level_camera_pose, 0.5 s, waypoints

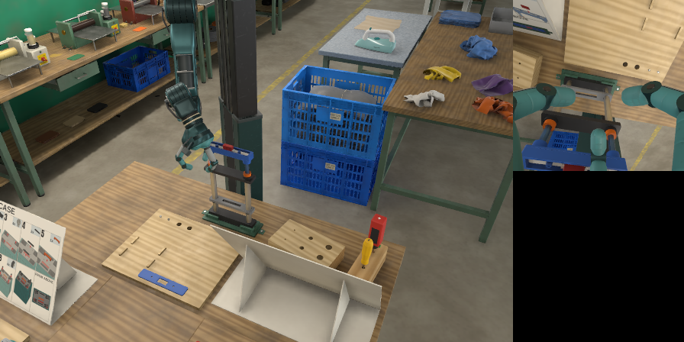R -193 794 1130, 1 100 4, -71 -2 70, 55, tips 0 -36 141, 31 18 142, -31 18 142. Base. Camera 1166, -1 59 81, 100 2 0
R452699532501600504429498570055t500500500i500500500m500500500 B500500500

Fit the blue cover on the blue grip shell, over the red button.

R421710493500600500444500583055
